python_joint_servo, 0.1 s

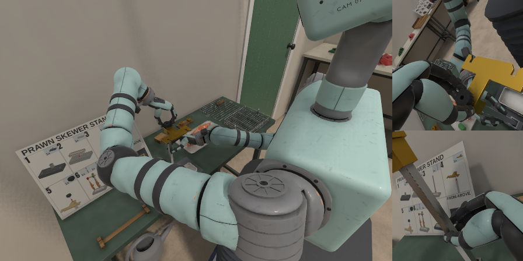R joints 9 18 -28 106 38 -32 76, 459 -19 154, 20 93 -31, 98 -21 0, 7, tips 13 29 105, 21 49 105, 5 49 105. L joints 76 24 -48 69 142 -113 -29, 458 -14 297, -1 0 -100, 57 82 -1, 19, tips 13 -23 104, 20 -56 105, 5 -53 105. Torso joints 374. Base. Camera 38 400 727, 44 -64 -63, -83 -56 -2
right.servo_j([0.150, 0.310, -0.485, 1.850, 0.669, -0.559, 1.330])
right.gripper.move(0.007)
right.move_thumb(0.013, 0.029, 0.105)
right.move_index(0.021, 0.049, 0.105)
right.move_middle(0.005, 0.049, 0.105)
left.servo_j([1.326, 0.415, -0.834, 1.205, 2.474, -1.971, -0.509])
left.gripper.move(0.019)
left.move_thumb(0.013, -0.023, 0.104)
left.move_index(0.020, -0.056, 0.105)
left.move_middle(0.005, -0.053, 0.105)
torso.move(0.374)
base.move(0.000, 0.000, 0.000)

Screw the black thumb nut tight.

right.servo_j([0.149, 0.308, -0.484, 1.851, 0.667, -0.561, 1.331])
right.gripper.move(0.000)
right.move_thumb(0.015, 0.048, 0.098)
right.move_index(0.019, 0.043, 0.102)
right.move_middle(0.005, 0.041, 0.101)
left.servo_j([1.418, 0.324, -0.890, 1.003, 2.706, -2.263, -0.698])
left.gripper.move(0.005)
left.move_thumb(0.012, -0.027, 0.103)
left.move_index(0.020, -0.054, 0.105)
left.move_middle(0.006, -0.052, 0.104)
